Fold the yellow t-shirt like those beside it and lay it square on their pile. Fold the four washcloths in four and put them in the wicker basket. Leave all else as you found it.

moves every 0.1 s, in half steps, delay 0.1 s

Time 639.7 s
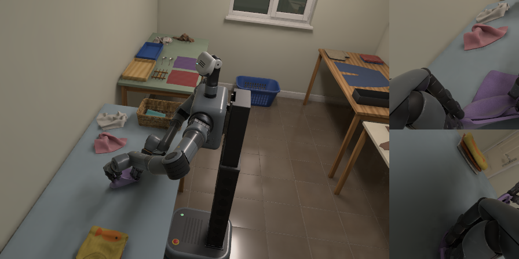C534 R445817582469595502472493404003t516536624i524557625m506555625r487553621e503769686 L422791552511599513579500438000t514466623i524451625m506451625r487453621e499703483

Rt500506500i500501500m500495500r500495500
R499508501t501507500m500494500
R499508501t501507499m500496499
Rt501509497i500496499
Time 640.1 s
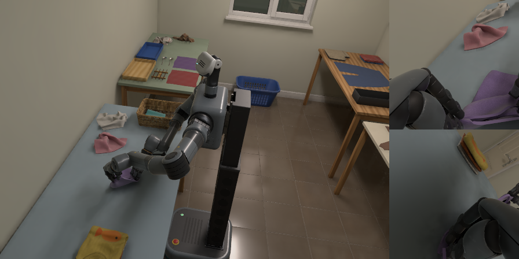C534 R445817582469595502472493404000t516540625i524557625m506551625r487548621e502769685 L422791552511599513579500438000t514466623i524451625m506451625r487453621e499703483

Rt503520492i499489497m500494497
Rt504529486i499484493m500491495
Rt504527486i499484493m500491495
hold
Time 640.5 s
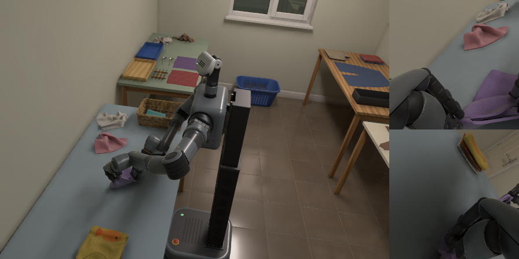C534 R445817581469595502472493404000t516548622i524554624m506550624r487548621e502769685 L422791552511599513579500438000t514466623i524451625m506451625r487453621e499703483

hold
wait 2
R500502506500502497500
R502494507498504493500
R502488510498508490500
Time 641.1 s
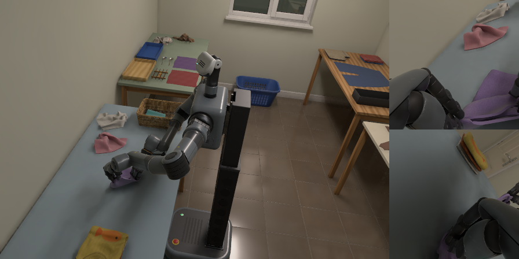C534 R445817582471596502471493405000t516549622i524555624m506550624r487548621e502769686 L422791552511599513579500438000t514466623i524451625m506451625r487453621e499703483

R502480510498508490500
R503476508495508490500
R503476508495508490500
R504480507497506492500
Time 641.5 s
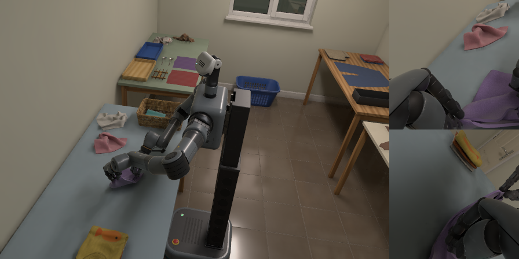C534 R446812584478598501464493407000t516549622i524555624m506550624r487548621e502768687 L422791552511599513579500438000t514466623i524451625m506451625r487453621e499703483

R502484504498504493500
R500492503498504496500
hold
hold
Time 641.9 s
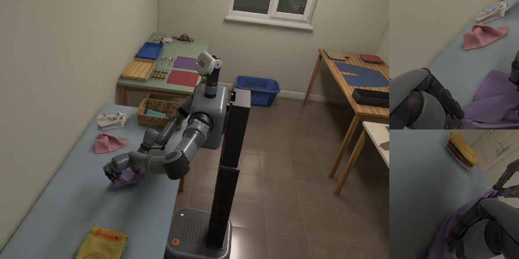C534 R446810585482598501462493408000t516549622i524555624m506550624r487548621e503768688 L422791552511599513579500438000t514466623i524451625m506451625r487453621e499703483

Rt504517492i499487495m500495497r500504500
Rt502510495i499492497m500497499
Rt501503498i500496499m500499500
Rt500496500i500499500m500501501
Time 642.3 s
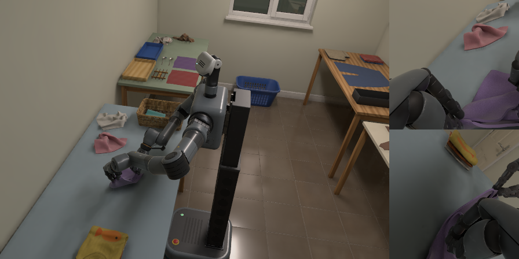C534 R446810585482598501462493408000t517547622i524555625m506550625r487551621e502768688 L422791552511599513579500438000t514466623i524451625m506451625r487453621e499703483

hold
Ri500500499m500502500
R500494506499502499500t499494500i500504500m500506501r500504501 L496492502500498500500
R500490514497506494500t499481502i501514501m500515502r499515501 L492480503500496500500
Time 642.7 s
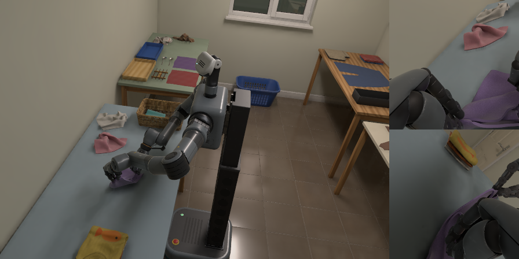C534 R446810585482598500461493408000t517544622i524557625m506552625r487553621e503768688 L422791553511599513579500439000t514466623i524451625m506451625r487453621e499703483

R499486521495510490500t499471501i502524501m500524502r498525501 L489470503500494500500
R501482525494512489500t500473500i502518500m500522500r498525499 L486466503500494500500
R501480528493514487500i501513499r499515499 L482460505501492501500
R499478530491516486500t500492500m500509499 L480458503500492500500
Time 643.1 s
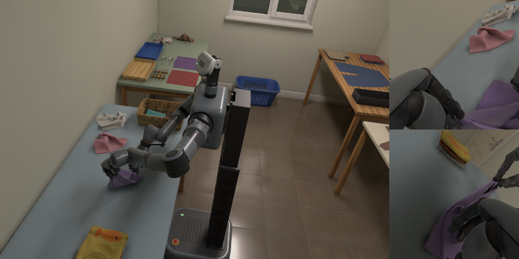C534 R447806590490599497453493412048t516514623i526579625m506577626r484580622e505768692 L419783553510598514582500442000t514466623i524451625m506450625r487453621e499700483

R497478530490518485500i500503500m500505499 L480456503500490500500
R497478530491520483500t500500501 L479452508500490500500
R497480530491520483500i500499500 L479452508500490500500
R495480528487522485500 L478450509500490500500
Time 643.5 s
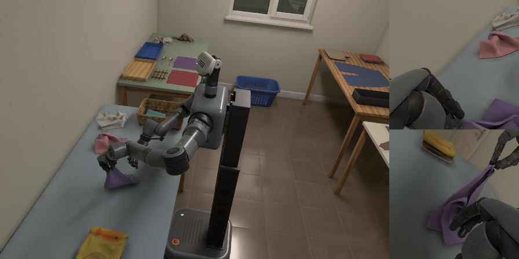C534 R446801596501600490440493420054t516511624i527582625m506582625r484581621e508767696 L414773555509598515586500449000t514466623i524451625m506450625r487453621e499698483

R492482529485524486500t501501500m500499499 L478450509500490500500
R489484529484524485500 L475450512500490500500
R487484529484524485500 L475450512500490500500
R485486527483526486500 L473450513500492500500
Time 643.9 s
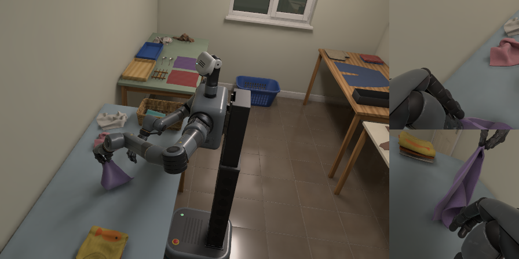C534 R444798602509597478426492433052t517512624i527581625m506581624r484581621e514768698 L409763557508598516589500455000t514466623i524451625m506450625r487453621e497697484

R484488526483526486500 L475450515500490500500
R482488525483526486500 L478450515500490500500
R482488522483526486500 L481452515500490500500
R482490519483526484500 L482454513500490500500e482498508
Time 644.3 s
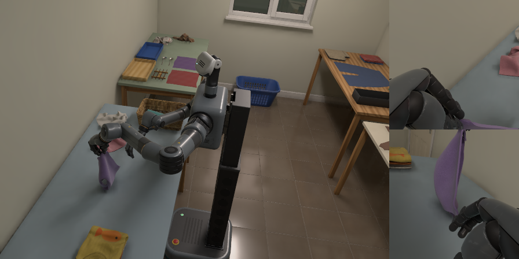C534 R441795607514592462414492450052t517512624i527581625m506581624r484581621e519769699 L404752560507598517592500462000t514466623i524451625m506450625r487453621e493699485

R484492517483528486500 L483454512500492500500
R485492513481528491500 L486456512500492500500
R486492512481528493500 L489458509500492500500
R486492512482528496500 L490460507499494501500
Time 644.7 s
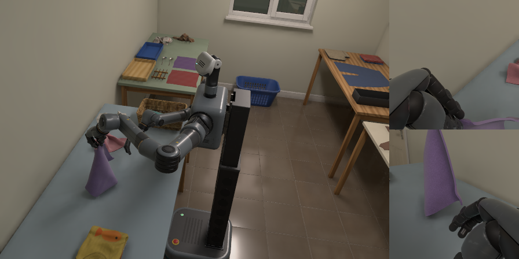C534 R437793610512584447405495470052t517512624i527581625m506581624r484581621e525772697 L401743562506598517595500468000t514465623i524451625m506450625r487453621e490699486

R488496510483526498500 L492462509499496501500
R487496507483524498500 L492464509500494500500
R487496507483524495500 L490466507500494500500
R487496507483524495500 L493468507500496500500
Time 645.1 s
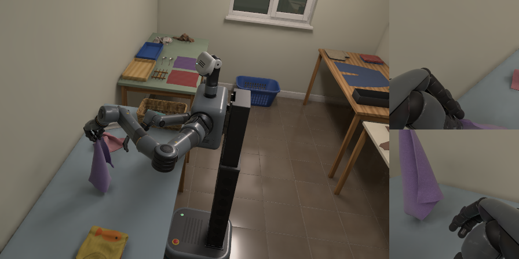C534 R434791611503576435401495489052t517512624i527581625m506581624r484581621e532776692 L399735564505598517596500472000t514465623i524451625m506450625r487453621e487699488

R489498506487522496500 L496470504500496500500
R490498505487520496500 L497474503500494500500
R492498503487518496500 L499476504
R492500503489518497500 L497480506500496500500
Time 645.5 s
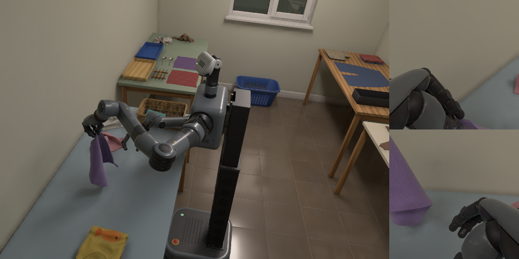C534 R431790612496569428400498504052t517512624i527581625m506581624r484581621e537778686 L398729565504598517597500475000t514465623i524451625m506450625r487453621e485699489

R492498503490516499500 L499482504
R494500503491512497500 L500486503500498500500
R497500500496508499500 L500490500500498500500
L500494500
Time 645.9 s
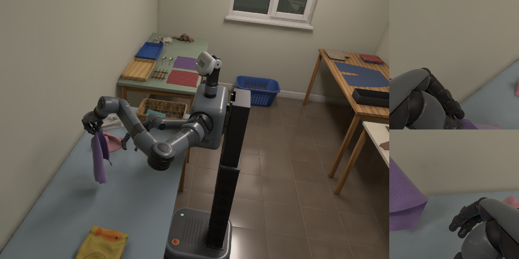C534 R430790613490565424401500514052t517512624i527581625m506581624r484581621e540780681 L398726566504598517597500477000t514465623i524451625m506450625r487453621e484698489

R500500500
hold
hold
hold
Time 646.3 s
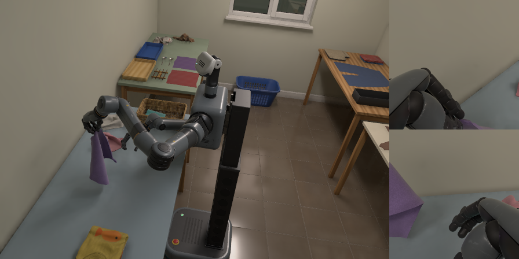C534 R429790613489565424401500514052t517512624i527581625m506581624r484581621e540780681 L398726566504598518597500477000t514465623i524451625m506450625r487453621e484698489

hold
hold
hold
hold
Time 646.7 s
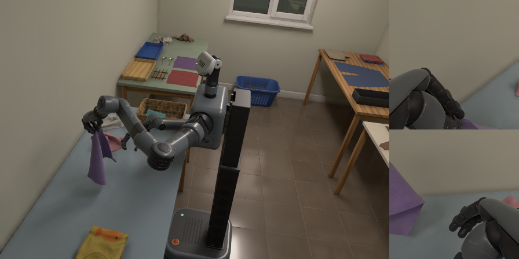C534 R430790613489565425401500514052t517512624i527581625m506581624r484581621e540780681 L398726566504598517597500477000t514465623i524451625m506450625r487453621e484698489

hold
hold
hold
hold
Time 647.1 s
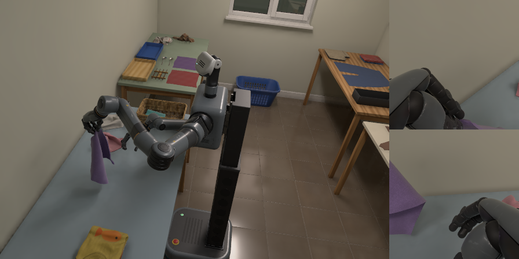C534 R430790613489565425401500514052t517512624i527581625m506581624r484581621e540780681 L398726566504598517597500477000t514465623i524451625m506450625r487453621e484698489

hold
hold
hold
hold
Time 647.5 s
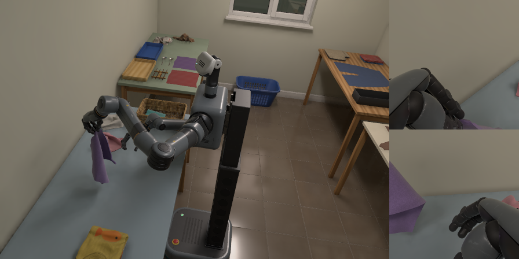C534 R430790613489565425401500514052t517512624i527581625m506581624r484581621e540780681 L398726566504598517597500477000t514465623i524451625m506450625r487453621e484698489

hold
hold
hold
hold
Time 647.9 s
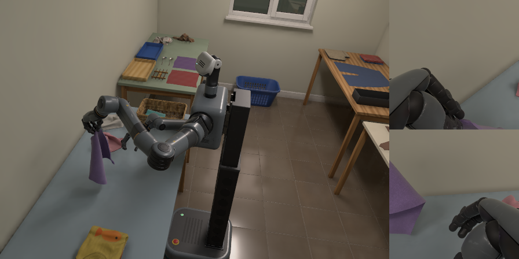C534 R430790613489565425401500514052t517512624i527581625m506581624r484581621e540780681 L398726566504598517597500477000t514465623i524451625m506450625r487453621e484698489

hold
hold
hold
hold
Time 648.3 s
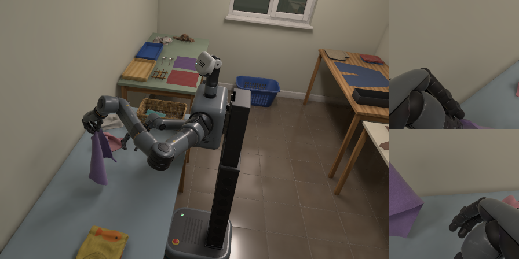C534 R430790613489565425401500514052t517512624i527581625m506581624r484581621e540780681 L398726566504598517597500477000t514465623i524451625m506450625r487453621e484698489

hold
hold
hold
hold
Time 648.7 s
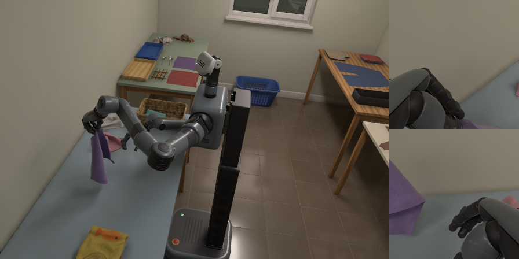C534 R430790613489565425401500514052t517512624i527581625m506581624r484581621e540780681 L398726566504598517597500477000t514465623i524451625m506450625r487453621e484698489

hold
hold
hold
hold
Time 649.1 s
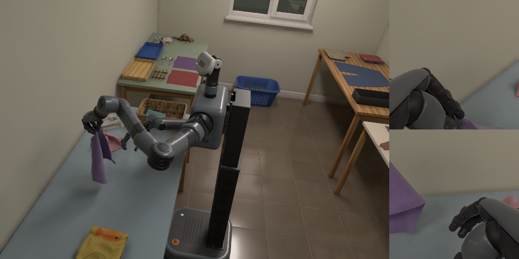C534 R430790613489565425401500514052t517512624i527581625m506581624r484581621e540780681 L398726566504598517597500477000t514465623i524451625m506450625r487453621e484698489

hold
hold
hold
hold
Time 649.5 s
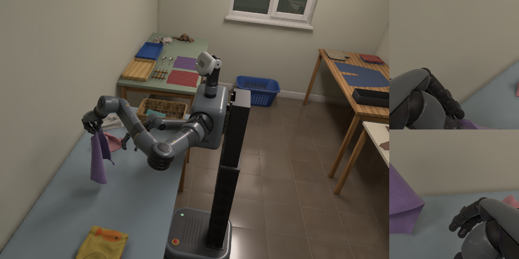C534 R430790613489565425401500514052t517512624i527581625m506581624r484581621e540780681 L398726566504598517597500477000t514465623i524451625m506450625r487453621e484698489

hold
hold
hold
hold
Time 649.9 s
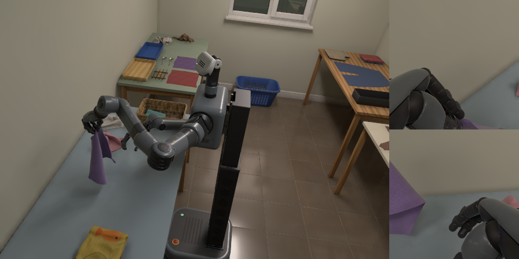C534 R430790613489565425401500514052t517512624i527581625m506581624r484581621e540780681 L398726566504598517597500477000t514465623i524451625m506450625r487453621e484698489

hold
hold
hold
hold
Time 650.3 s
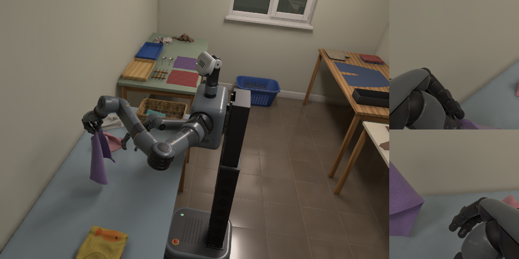C534 R430790613489565425401500514052t517512624i527581625m506581624r484581621e540780681 L398726566504598517597500477000t514465623i524451625m506450625r487453621e484698489

hold
hold
hold
hold
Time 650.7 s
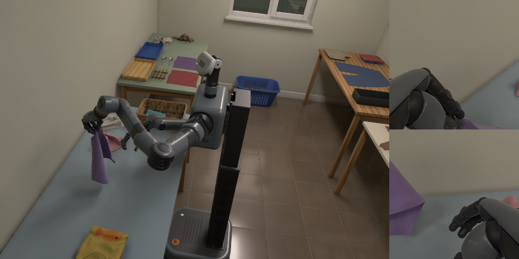C534 R430790613489565425401500514052t517512624i527581625m506581624r484581621e540780681 L398726566504598517597500477000t514465623i524451625m506450625r487453621e484698489

hold
hold
hold
hold
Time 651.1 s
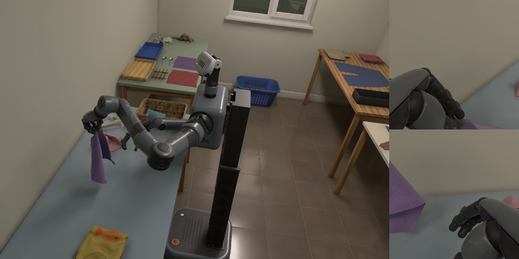C534 R430790613489565425401500514052t517512624i527581625m506581624r484581621e540780681 L398726566504598517597500477000t514465623i524451625m506450625r487453621e484698489

hold
hold
hold
hold
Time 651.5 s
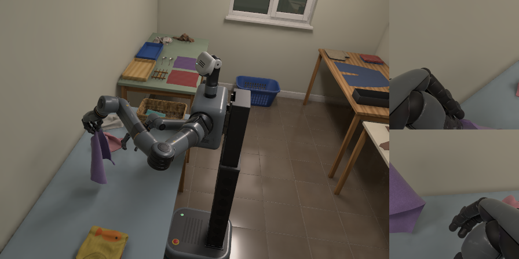C534 R430790613489565425401500514052t517512624i527581625m506581624r484581621e540780681 L398726566504598517597500477000t514465623i524451625m506450625r487453621e484698489

hold
hold
hold
hold
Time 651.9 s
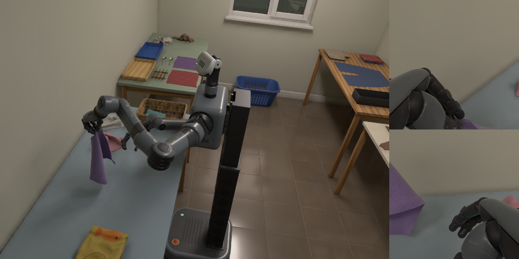C534 R430790613489565425401500514052t517512624i527581625m506581624r484581621e540780681 L398726566504598517597500477000t514465623i524451625m506450625r487453621e484698489

hold
hold
hold
hold
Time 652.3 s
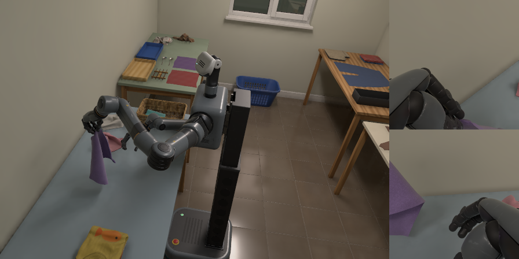C534 R430790613489565425401500514052t517512624i527581625m506581624r484581621e540780681 L398726566504598517597500477000t514465623i524451625m506450625r487453621e484698489

hold
hold
hold
hold
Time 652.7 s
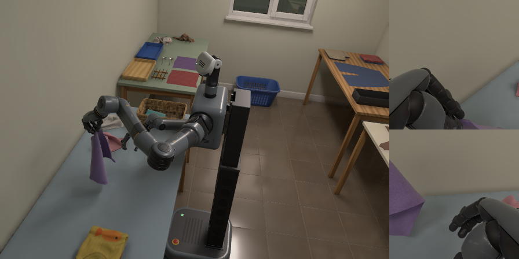C534 R430790613489565425401500514052t517512624i527581625m506581624r484581621e540780681 L398726566504598517597500477000t514465623i524451625m506450625r487453621e484698489

hold
hold
hold
hold
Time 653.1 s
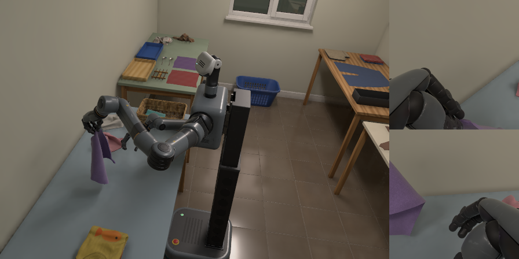C534 R430790613489565425401500514052t517512624i527581625m506581624r484581621e540780681 L398726566504598517597500477000t514465623i524451625m506450625r487453621e484698489

hold
hold
hold
hold
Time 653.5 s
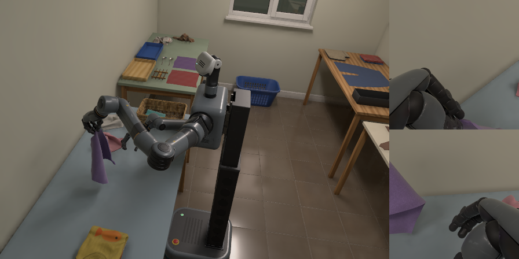C534 R430790613489565425401500514052t517512624i527581625m506581624r484581621e540780681 L398726566504598517597500477000t514465623i524451625m506450625r487453621e484698489

hold
hold
hold
hold
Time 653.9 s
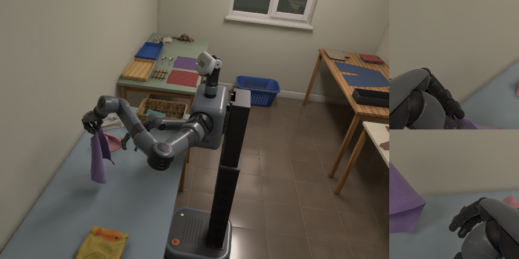C534 R430790613489565425401500514052t517512624i527581625m506581624r484581621e540780681 L398726566504598517597500477000t514465623i524451625m506450625r487453621e484698489

hold
hold
hold
hold
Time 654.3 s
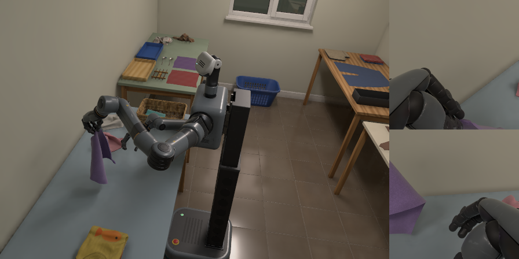C534 R430790613489565425401500514052t517512624i527581625m506581624r484581621e540780681 L398726566504598517597500477000t514465623i524451625m506450625r487453621e484698489

hold
hold
hold
hold
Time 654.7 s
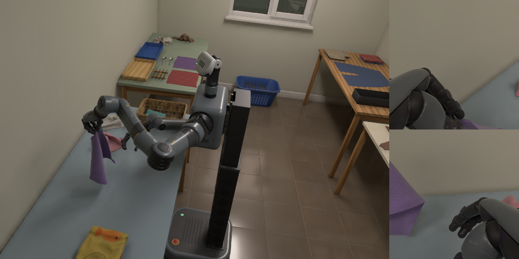C534 R430790613489565425401500514052t517512624i527581625m506581624r484581621e540780681 L398726566504598517597500477000t514465623i524451625m506450625r487453621e484698489

hold
hold
hold
hold
R499498501497504500500 L500500503500494500500
